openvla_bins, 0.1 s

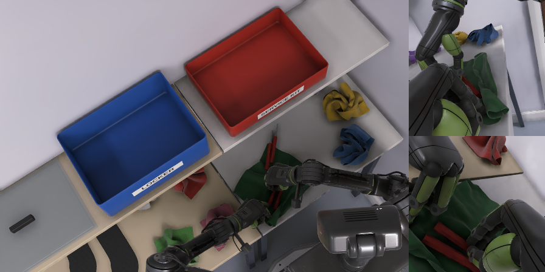R 244 177 1969, 7 41 91, -93 -30 21, 0, tips 15 41 122, 21 53 125, 4 55 125, -13 52 121, -28 52 110. L 213 271 1946, 57 23 79, -52 85 13, 0, tips 21 -44 80, 17 -48 125, 7 -44 75, -10 -40 66, -22 -38 60. Base. Camera 1932, -10 -37 -92

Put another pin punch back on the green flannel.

128 128 128 128 128 128 0 128 128 128 128 128 128 128 128 128 128 128 128 128 128 128 128 128 128 128 128 128 0 128 128 128 128 128 128 128 128 128 128 128 128 128 128 128 128 128 128
